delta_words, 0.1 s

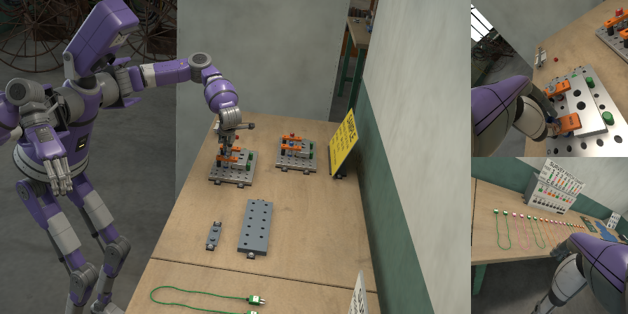R -402 636 988, 0 100 0, 64 0 -77, 96, tips 15 -12 123, 21 106 124, 4 106 125, -13 107 122. L 29 860 1603, 0 100 0, 12 0 -99, 10, tips 15 -34 124, 24 -57 124, 6 -60 125, -10 -43 56. Base. Camera 954, 3 48 88, 100 -7 0

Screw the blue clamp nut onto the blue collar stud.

Rt500500500 L right 0 cw 11 close 10t499491497i500502499m500507497r500500500 B500500500
